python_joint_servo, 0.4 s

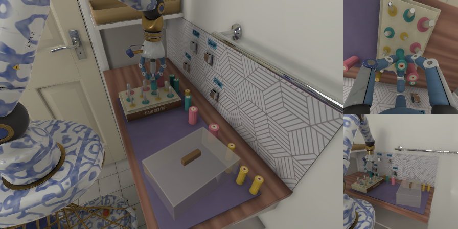R joints -30 31 15 90 -5 65 -43, 406 322 131, -10 -3 -99, 0 100 -3, 21, tips 0 -18 146, 16 10 146, -17 10 146. Torso joints 528. Base. Camera 430 -358 523, 5 75 -66, 99 -10 -3
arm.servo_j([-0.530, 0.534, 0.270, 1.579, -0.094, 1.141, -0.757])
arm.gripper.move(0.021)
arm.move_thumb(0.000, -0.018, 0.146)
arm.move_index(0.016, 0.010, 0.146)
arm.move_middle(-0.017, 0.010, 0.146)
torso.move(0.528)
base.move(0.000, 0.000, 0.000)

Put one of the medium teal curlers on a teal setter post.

arm.servo_j([-0.528, 0.560, 0.266, 1.607, -0.102, 1.087, -0.757])
arm.gripper.move(0.006)
arm.move_thumb(0.000, -0.013, 0.144)
arm.move_index(0.012, 0.006, 0.144)
arm.move_middle(-0.012, 0.007, 0.144)
